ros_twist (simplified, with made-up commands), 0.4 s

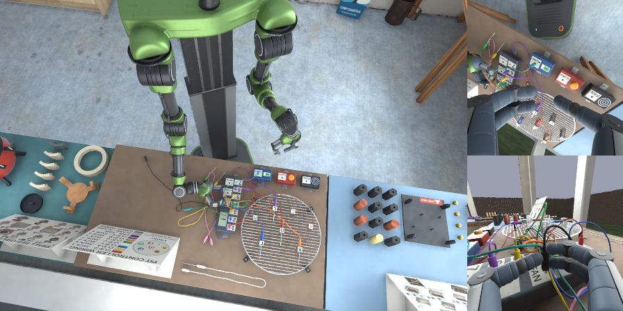R 444 -98 926, 75 66 0, 66 -75 7, 4, tips 0 -11 125, 12 9 129, -12 11 129. L 336 225 1083, 12 -30 -95, 10 95 -29, 22, tips 0 20 130, 12 -19 131, -12 -19 130. Base. Camera 849 -166 2389, -39 12 -91, 29 96 0

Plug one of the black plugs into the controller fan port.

right_twist: {linear: {x: 0.018, y: 0.018, z: 0.001}, angular: {x: 0.00, y: 0.00, z: 0.00}}
right_gripper: {position: 0.000}
right_thumb: {thumb_x: 0.000, thumb_y: 0.000, thumb_z: 0.000}
right_index: {index_x: 0.000, index_y: 0.000, index_z: 0.000}
right_middle: {middle_x: 0.000, middle_y: 0.000, middle_z: 0.000}
left_twist: {linear: {x: 0.000, y: 0.000, z: 0.000}, angular: {x: 0.00, y: 0.00, z: 0.00}}
left_gripper: {position: 0.023}
left_thumb: {thumb_x: 0.000, thumb_y: 0.000, thumb_z: 0.000}
left_index: {index_x: 0.000, index_y: 0.000, index_z: 0.000}
left_middle: {middle_x: 0.000, middle_y: 0.000, middle_z: 0.000}
cmd_vel: {linear: {x: 0.000, y: 0.000}, angular: {z: 0.000}}
